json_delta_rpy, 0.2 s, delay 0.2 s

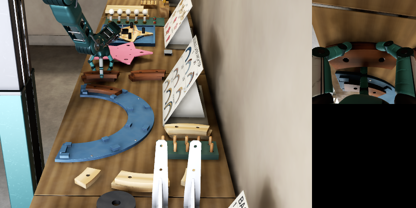R 182 476 887, 0 0 -100, 90 -43 0, 64, tips 0 -39 152, 34 19 152, -37 21 152. Base. Camera 382 -1664 1788, 3 89 -45, 100 -3 2

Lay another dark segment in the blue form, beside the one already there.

{"arm": {"position": {"x": 16.9, "y": -28.7, "z": 12.3}, "rotation": {"roll": 0.0, "pitch": 0.0, "yaw": -6.7}, "grip": 0.33, "middle": {"middle_x": -0.1, "middle_y": -1.0, "middle_z": 0.0}}}
